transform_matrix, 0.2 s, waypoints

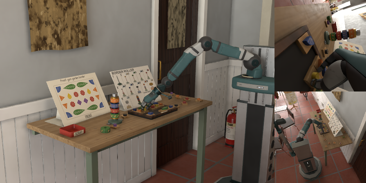R 546 -525 40, -11 -52 -84, 98 -18 -1, 13, tips 15 27 125, 15 66 125, 7 44 70. Base. Camera 2266 896 674, -74 -64 -23, -66 76 0
matrix: 0.142 0.984 -0.107 0.546 0.833 -0.177 -0.525 -0.525 -0.535 -0.014 -0.845 0.040; gripper: 0.013; thumb: 0.015 0.027 0.125; index: 0.015 0.066 0.125; middle: 0.007 0.044 0.070
base: 0.000 0.000 0.000

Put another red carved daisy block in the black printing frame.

matrix: 0.160 0.981 -0.110 0.542 0.833 -0.194 -0.518 -0.526 -0.529 -0.009 -0.848 0.058; index: 0.015 0.066 0.126; middle: 0.007 0.043 0.072
